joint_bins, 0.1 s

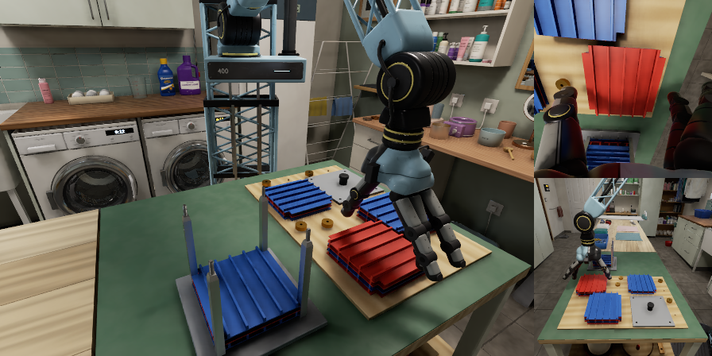R joints -18 58 5 82 -6 39 1, 786 274 83, 0 0 -100, 91 41 1, 152, tips 0 -92 176, 30 124 157, 0 91 179, -30 125 157. Torso joints 703. Base. Camera 1213 17 413, -89 7 -44, 7 100 1

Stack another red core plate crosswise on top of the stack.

128 129 128 128 128 127 128 255 128 128 128 128 128 128 128 128 128 128 128 128 128 128 128 128
